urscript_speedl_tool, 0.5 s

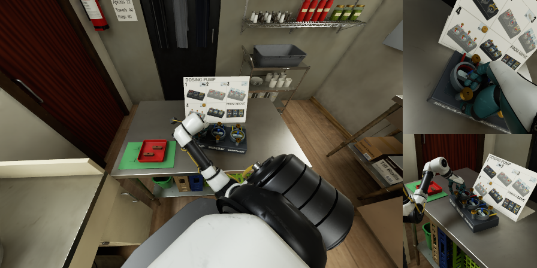R -19 579 481, 0 100 0, 25 0 97, 33, tips 14 22 124, 24 70 125, 7 70 125, -10 42 60, -22 39 55. Base. Head -40 50. Camera 682, 0 77 64, 100 0 0

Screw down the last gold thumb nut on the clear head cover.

speedl(in_tool([0.002, 0.000, 0.000, 0.00, -0.01, -0.02]), a=5)
rq_move(174)
set_thumb([0.001, 0.008, 0.000])
set_index([0.000, -0.003, 0.000])
set_middle([0.000, -0.006, 0.000])
set_ring([0.000, -0.004, 0.010])
set_little([0.000, 0.000, 0.007])
set_base([0.000, 0.000, 0.000])
set_head([0.00, 0.00])
